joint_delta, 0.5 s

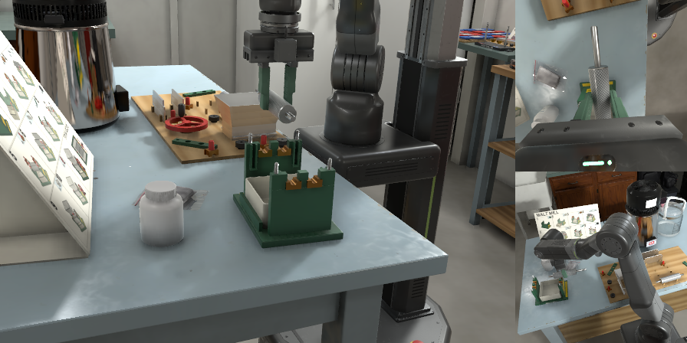R joints -50 28 79 0 73 145, 423 333 1000, 0 -1 -100, -100 8 0, 31. Torso joints 398. Base. Camera 823 1241 1256, -35 -86 -36, -93 37 3

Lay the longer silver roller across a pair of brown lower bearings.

R439607357499532566490 B500500500
